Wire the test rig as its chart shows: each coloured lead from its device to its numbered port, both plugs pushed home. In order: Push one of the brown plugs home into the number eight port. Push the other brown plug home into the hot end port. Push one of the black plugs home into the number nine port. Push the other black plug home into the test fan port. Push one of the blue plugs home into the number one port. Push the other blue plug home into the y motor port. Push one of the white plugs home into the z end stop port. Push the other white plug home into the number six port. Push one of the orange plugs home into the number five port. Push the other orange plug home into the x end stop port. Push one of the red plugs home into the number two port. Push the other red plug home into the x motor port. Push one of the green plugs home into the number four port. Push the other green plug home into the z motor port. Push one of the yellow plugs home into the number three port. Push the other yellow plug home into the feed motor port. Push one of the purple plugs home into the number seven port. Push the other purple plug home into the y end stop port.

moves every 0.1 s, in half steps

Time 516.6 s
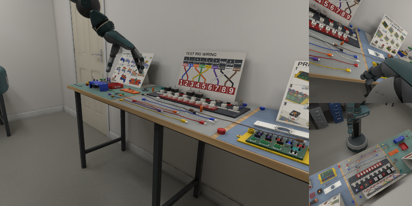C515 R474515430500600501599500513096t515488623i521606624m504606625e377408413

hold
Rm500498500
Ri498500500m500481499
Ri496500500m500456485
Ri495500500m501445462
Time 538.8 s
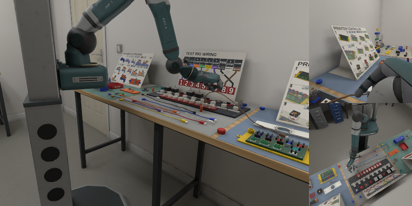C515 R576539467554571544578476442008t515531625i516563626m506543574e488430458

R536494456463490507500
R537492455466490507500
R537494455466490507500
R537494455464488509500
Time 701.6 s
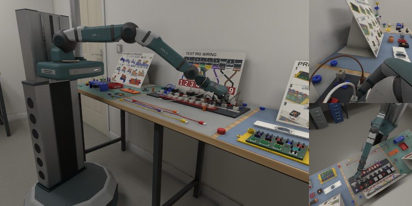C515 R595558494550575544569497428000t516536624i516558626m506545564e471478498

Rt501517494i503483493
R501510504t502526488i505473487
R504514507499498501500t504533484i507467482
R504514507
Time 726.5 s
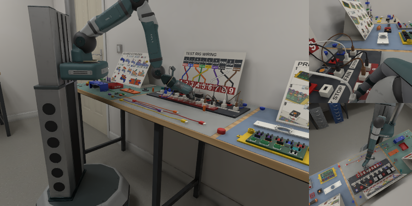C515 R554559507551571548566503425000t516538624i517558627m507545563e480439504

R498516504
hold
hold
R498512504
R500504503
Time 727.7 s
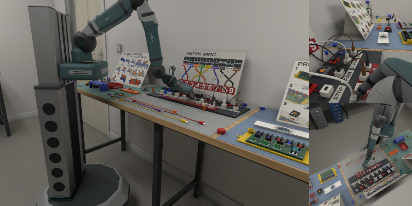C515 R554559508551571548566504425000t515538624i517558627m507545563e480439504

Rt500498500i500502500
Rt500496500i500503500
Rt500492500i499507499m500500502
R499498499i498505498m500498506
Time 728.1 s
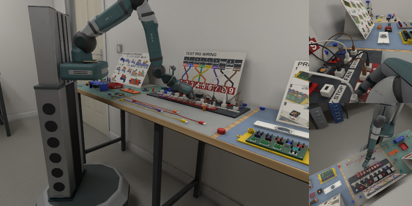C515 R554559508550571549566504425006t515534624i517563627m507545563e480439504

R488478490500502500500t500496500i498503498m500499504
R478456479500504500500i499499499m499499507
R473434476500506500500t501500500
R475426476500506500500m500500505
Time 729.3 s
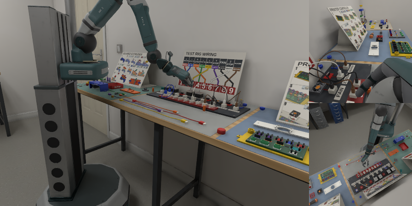C515 R548540502553572546563504422010t515529624i515565625m506543574e465423503

B486500471
R497498497 B478501454
B474501446
B476501450
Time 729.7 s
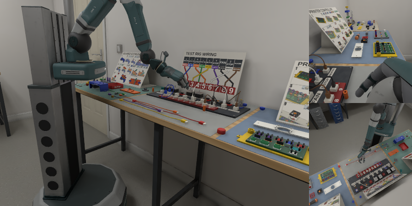C515 R539540484557572540554504416010t515529624i515565625m506543574e456423495

R500500500500500500500 B483501464
R501502501 B492500482
R503502500 B498500489
R503502503 B500500479
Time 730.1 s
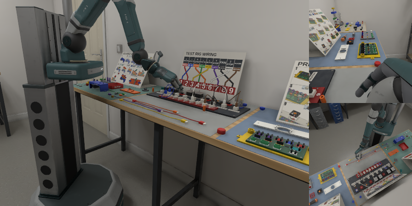C515 R532540474560571536548504412010t515529624i515565625m506543574e450423491

R501500499 B500500461
B499500445
R499500496 B498500434
B498500427
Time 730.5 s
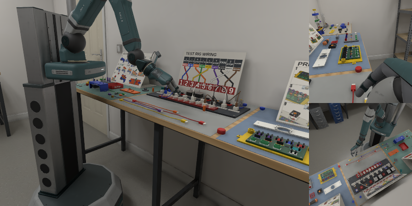C515 R525540454564572527535504406010t515529624i515565625m506543574e447423482

B498500425
B498500425
B498500429
B499500437
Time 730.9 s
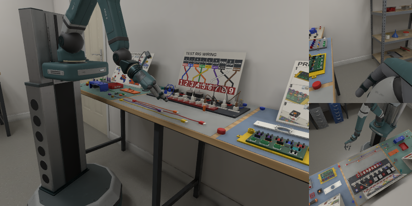C515 R510540425569572513514504401010t515529624i515565625m506543574e439423469

B499500449
B499500463
R501500501 B499500480
hold
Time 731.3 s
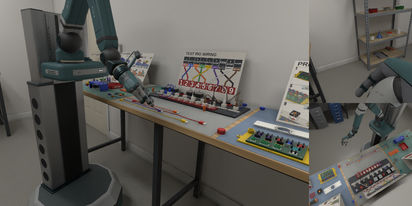C515 R499540412570572505503504400010t515529624i515565625m506543574e433423463

R501500501
hold
hold
hold
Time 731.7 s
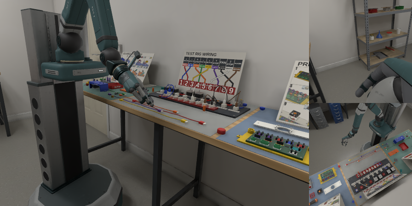C515 R499540412570571505503504400010t515529624i515565625m506543574e434423463

R504498507496494504500
R509498516490486510500
R515496525484480512500
R516496529481476515500
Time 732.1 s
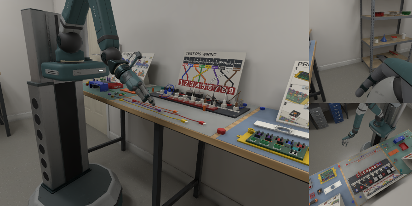C515 R501540415565575506511498401010t515529624i515565625m506543574e434423465

R517496530480474516500
R517496533478472518500
R518496535477472516500
R518496535478472515500
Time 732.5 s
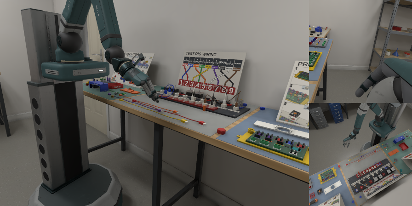C515 R503539421555583505531485406010t515529624i515565625m506543574e435421468

R518496535478474515500
R518496535478472515500
R518496535478472515500
R518496535478472515500
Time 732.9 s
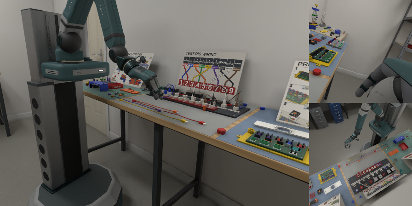C515 R506539428546589501550475417010t515529624i515565625m506543574e436420471

R518496535477472513500
R518496535477472513500
R518498535477472513500
R518498535477472513500
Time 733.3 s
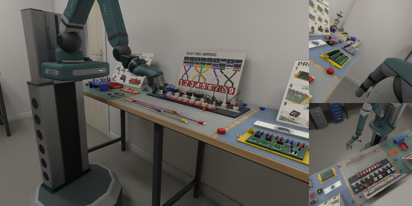C515 R509538434537593493568468434010t515529624i515565625m506543574e436420474

R517498536475472512500
R517496536475472512500
R517496536475474512500
R517498536475474512500
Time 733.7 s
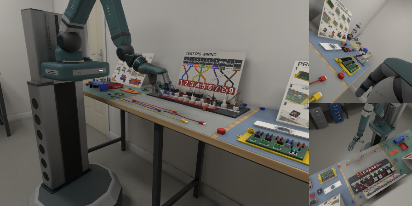C515 R512537441532593483582464455010t515529624i515565625m506543574e437419478

R517498536475474512500
R517498536475474512500
R517498536474474510500
R516498535474474510500
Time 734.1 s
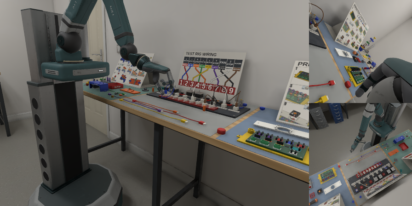C515 R515537448529592472591465478010t515529624i515565625m506543574e439419481

R516498535473474509500
R516498537473474509500
R516500537474474507500
R514500536474474507500
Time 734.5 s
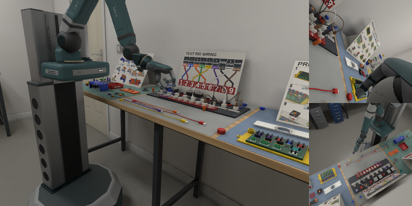C515 R518537454530587460595468502010t515529624i515565625m506543574e440419484

R514500536473474509500
R514500536473474509500
R514502536473474506500
R516504535473474506500
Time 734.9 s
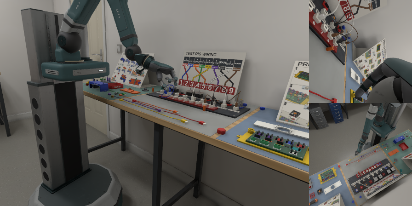C515 R521536461534579450594476525010t515529624i515565625m506543574e442419487

R516510535473474506500
R514518536472474505500
R513532534472474505500
R513544534472474505500
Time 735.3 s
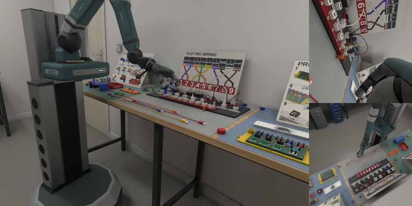C515 R524540467541569441588486546010t515529624i515565625m506543574e447422489

R513558534473476503500
R510566532476478503500
R509562524480484502500
R506550519486488502500
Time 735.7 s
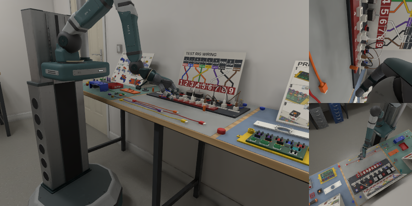C515 R527552473549560436580498560010t515529624i515565625m506543574e458432491

R502528511492492500500
R501510504
R501500501500500500500
hold
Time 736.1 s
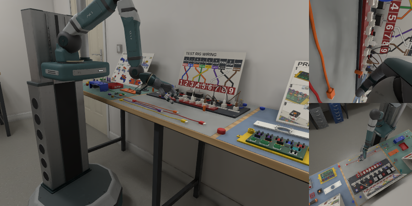C515 R527555474551557436578500562010t515529624i515565625m506543574e461436491

hold
R499528499t500499500i500501500
R497554497
R499564499
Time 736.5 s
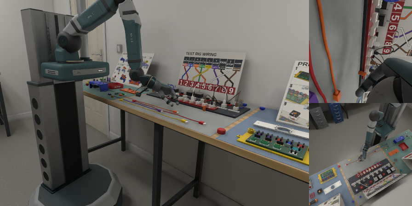C515 R527560474551557436578500562011t515529624i515565625m506543574e464440490

R500554500
R499532501
hold
hold
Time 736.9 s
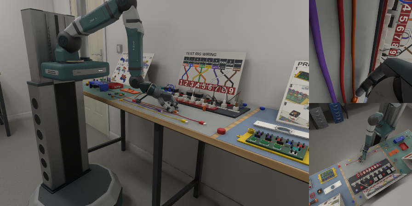C515 R527567474551557436578500562011t513529624i515566625m506543574e468446490

hold
Rt502505500i500496500
hold
Rt502505500i500496500
Rt502506500i500495500
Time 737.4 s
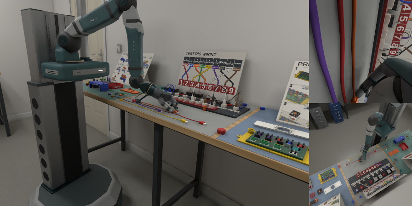C515 R527567474551557436578500562007t513531625i515563626m506543574e468446490

Rt502506500
Rt503506500i501494500
Rt502507500i501493500
Rt502507499i501493499
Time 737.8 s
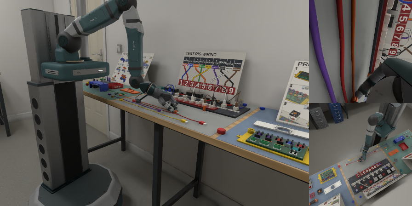C515 R527567474551557436578500562001t513535625i515560627m506543574e468446490

Rt502504499i501495499
Rt503511497i502488497m500500499
R499504499t503516495i503483495m500500497
Rt504519494i504480493
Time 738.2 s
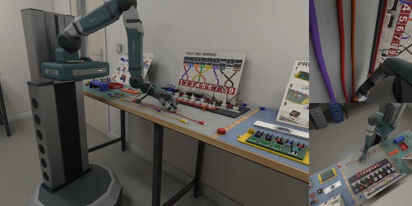C515 R527567474551557436578500562000t513537625i516559627m506543572e468446490

R499490499m500500497
R499468499m500500497
R499440499507504502500m500500497
R500418500516508499500t503513496i499485495m500500497
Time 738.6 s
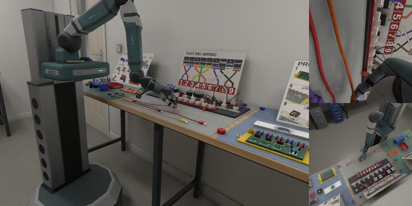C515 R527559474550559437579498561000t513538625i519558627m506543568e464441490

R500416497521512499500t502509497i498489496m500500497
R502428496527516500500t503510497m500500497
R502440496530518500500
R501446499531518498500m500501498
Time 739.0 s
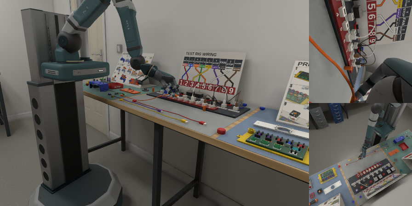C515 R527545474543571444586487550000t513536625i516558627m506544565e453427491

R501452499528518498500
R500456497526516498500t501511497
R502464496523514498500
R501470499517512498500
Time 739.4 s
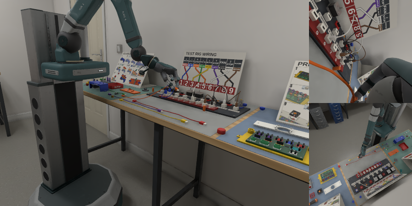C515 R527537474538579452590479537000t513536625i516558627m506545564e445420492

R501480499511508498500
hold
hold
hold
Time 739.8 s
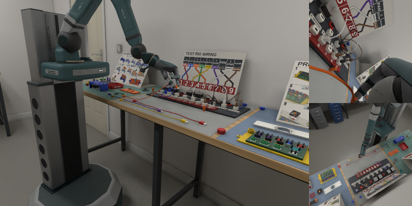C515 R527536474538581454591477534000t513536625i516558626m506545564e443419492

Rt500511497
B499500499
B492500498
B478500495
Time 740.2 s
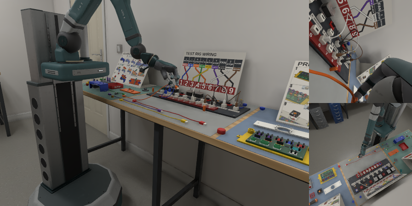C515 R526536474537581454591477534000t511536625i516558626m506545564e442419493

B462500491
B449501488
B442501486
B441501487
